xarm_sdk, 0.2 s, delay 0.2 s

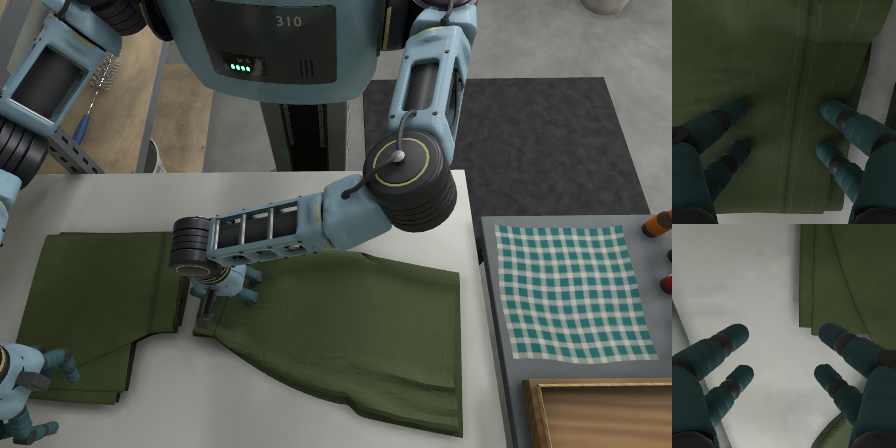R 618 -253 151, 19 1 -98, -98 -2 -19, 50, tips 18 -33 131, 19 33 131, -19 33 131, -19 -33 131. L 408 -68 20, 0 0 -100, -1 -100 0, 53, tips 19 35 132, 19 -35 131, -19 -35 131, -19 35 131. Base. Camera 598 148 790, -41 -5 -91, -10 99 0
right.set_servo_cartesian([618.4, -253.5, 151.1, -169.3, 0.1, -89.1])
right.set_gripper_position(383)
right.move_thumb(18.4, -33.3, 131.1)
right.move_index(18.6, 33.2, 130.8)
right.move_middle(-18.6, 32.8, 131.2)
right.move_ring(-18.6, -33.2, 130.8)
left.set_servo_cartesian([407.8, -68.0, 19.7, 179.8, 0.0, -0.6])
left.set_gripper_position(404)
left.move_thumb(18.5, 34.6, 131.5)
left.move_index(18.6, -34.7, 130.8)
left.move_middle(-18.6, -35.0, 131.0)
left.move_ring(-18.6, 34.7, 131.4)
base.move(0.0, 0.0, 0.0)

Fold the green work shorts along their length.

right.set_servo_cartesian([618.7, -253.7, 150.9, -169.3, 0.1, -89.1])
right.set_gripper_position(382)
right.move_thumb(18.4, -33.5, 131.1)
right.move_index(18.6, 32.4, 130.4)
right.move_middle(-18.6, 32.9, 131.1)
right.move_ring(-18.6, -33.7, 131.2)
left.set_servo_cartesian([407.6, -67.8, 17.1, 180.2, 0.1, -0.7])
left.set_gripper_position(285)
left.move_thumb(18.5, 26.4, 131.5)
left.move_index(18.6, -26.6, 130.8)
left.move_middle(-18.6, -27.0, 131.1)
left.move_ring(-18.6, 27.4, 131.4)
base.move(0.1, 0.0, 0.0)
